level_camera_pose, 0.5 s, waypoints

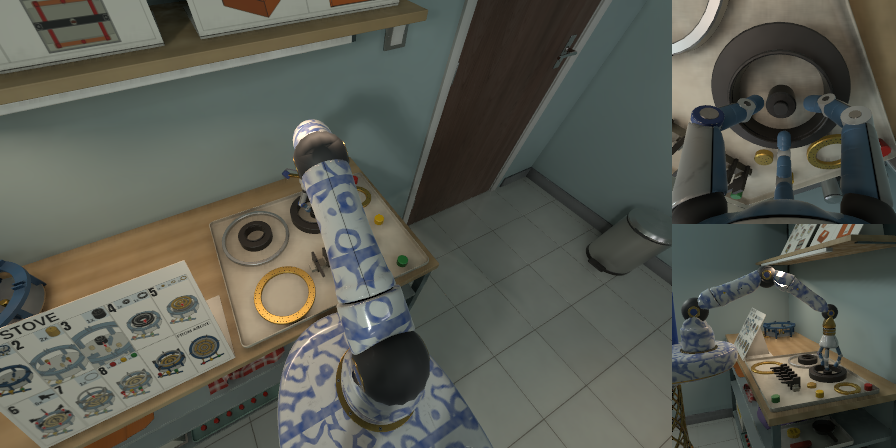R -72 739 669, 0 100 -1, 67 1 74, 52, tips 0 -34 147, 29 17 147, -29 17 146. Base. Camera 1599, 0 79 61, 100 0 0
R482685417500600499567501574052t500500500i500500500m500500500 B500500500

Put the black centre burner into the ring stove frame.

R482694417500600499567501574052
